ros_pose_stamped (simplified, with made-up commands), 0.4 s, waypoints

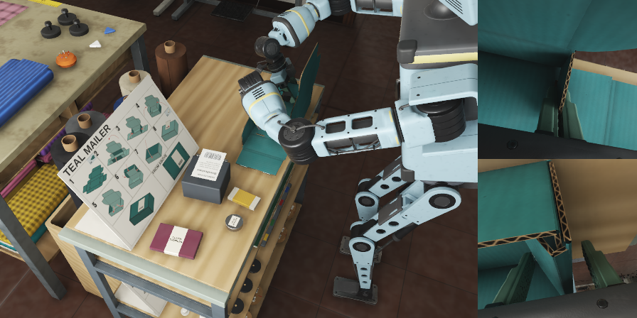R 424 -151 864, -54 1 -84, -1 -100 0, 59. L 427 67 858, -49 6 -87, 10 99 1, 2. Base. Camera 256 1083 1895, 20 -63 -75, -96 -29 0
right_pose: {position: {x: 0.4237, y: -0.1514, z: 0.8639}, orientation: {x: -0.960, y: 0.005, z: 0.280, w: 0.002}}
right_gripper: {position: 0.0593}
left_pose: {position: {x: 0.4267, y: 0.0667, z: 0.8583}, orientation: {x: -0.048, y: -0.965, z: -0.018, w: 0.257}}
left_gripper: {position: 0.0024}
base: {forward: 0.0000, left: 0.0000, turn_left: 0.000}

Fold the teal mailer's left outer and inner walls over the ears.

right_pose: {position: {x: 0.4123, y: -0.1564, z: 0.8616}, orientation: {x: -0.958, y: 0.030, z: 0.284, w: 0.012}}
right_gripper: {position: 0.0193}
left_pose: {position: {x: 0.4266, y: 0.0664, z: 0.8503}, orientation: {x: -0.042, y: -0.965, z: -0.024, w: 0.256}}
left_gripper: {position: 0.0000}
